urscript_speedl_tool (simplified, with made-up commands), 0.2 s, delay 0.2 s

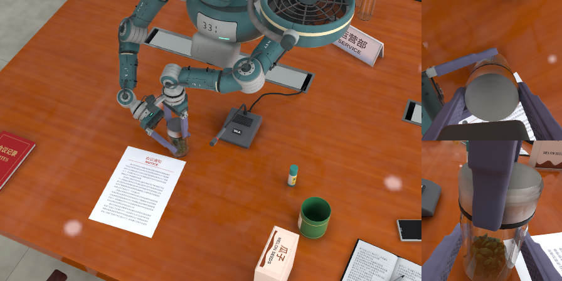R -120 1457 1140, 77 35 -53, -56 -1 -83, 65. L -127 1386 1144, 0 100 0, 69 0 -73, 65. Camera 1510, -1 79 62, 100 1 0

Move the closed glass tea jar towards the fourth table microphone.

right: speedl(in_tool([0.000, 0.000, 0.000, 0.00, 0.00, 0.00]), a=5)
right: rq_move(78)
left: speedl(in_tool([0.003, -0.001, 0.001, 0.01, 0.00, 0.34]), a=5)
left: rq_move(81)
